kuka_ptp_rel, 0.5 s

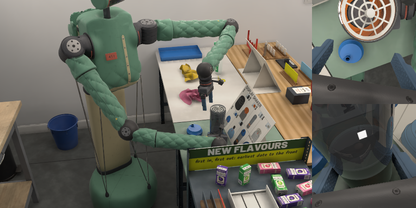R joints 41 -10 -54 54 -84 92 -93, 625 375 831, -74 58 -35, 62 78 0, 79. L joints 82 73 -95 133 -111 79 95, 577 340 1029, 17 2 -99, 51 -85 8, 96. Torso joints 795. Base. Camera 1849 -757 2074, -73 43 -53, 53 85 -4

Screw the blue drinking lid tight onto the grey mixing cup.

R: PTP_REL {A1 -0.04, A2 -0.05, A3 -0.03, A4 -0.30, A5 -0.04, A6 -0.03, A7 -0.29}
R: GRIP(73.3)
L: PTP_REL {A1 -9.67, A2 -3.43, A3 -3.95, A4 -0.37, A5 -5.34, A6 -3.44, A7 25.48}
L: GRIP(110.0)
SET_torso({t1 2.7})
